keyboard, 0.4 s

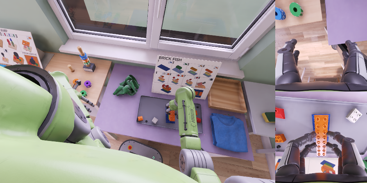R 238 820 278, -1 100 -1, -100 -1 8, 24, tips 18 -19 146, 18 21 146, -18 21 146, -18 -20 146. L -344 699 283, 0 100 0, 94 0 -35, 126, tips 18 74 147, 18 -74 147, -18 -74 147, -18 74 147. Base. Camera 896, 0 89 46, 100 0 0

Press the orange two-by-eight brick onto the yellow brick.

R> f3 x15
